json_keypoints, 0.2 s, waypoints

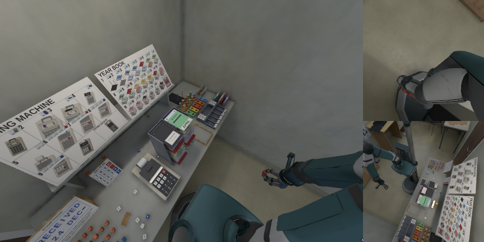R 388 -43 200, 4 60 -80, -4 -80 -60, 0, tips 54 48 116, 20 48 121, 5 37 105. Base. Camera -3 217 910, 46 37 -81, 62 -79 0
{"arm": {"points": [383.8, -114.8, 295.6, 388.7, -34.8, 205.7, 387.9, -50.7, 193.7], "thumb": [53.6, 47.8, 115.6], "index": [20.4, 48.0, 121.4], "middle": [5.4, 37.4, 105.0]}, "base": [0.0, 0.0, 0.000]}

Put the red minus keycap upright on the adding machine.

{"arm": {"points": [384.6, -113.9, 294.6, 389.4, -33.9, 204.6, 388.6, -49.9, 192.6], "thumb": [52.7, 47.9, 115.8], "index": [20.4, 47.9, 121.2], "middle": [5.4, 37.7, 104.7]}, "base": [-16.6, 0.3, -0.038]}
